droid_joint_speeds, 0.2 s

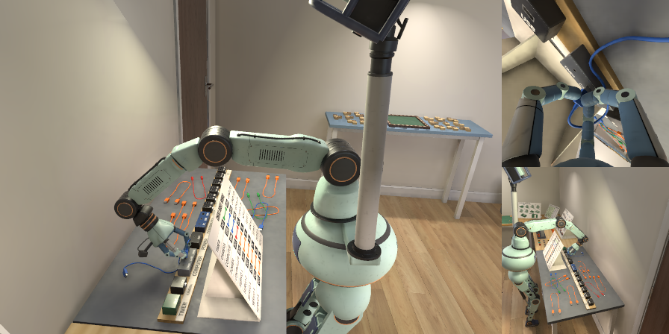R joints -6 73 55 4 92 70, 459 69 54, -71 0 -70, 29 -91 -30, 5, tips 0 -16 134, 1 1 128, -9 11 134. Torso joints 313. Base. Camera 180 1069 843, 7 -91 -41, -100 -9 4

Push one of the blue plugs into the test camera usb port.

[0.09, -0.02, 0.05, 0.22, -0.05, -0.36, 1.00, 0.000, 0.000, 0.000, 0.000, 0.000, 0.000, 0.000, 0.000, 0.000, 0.000, 0.000, 0.000, 0.00]
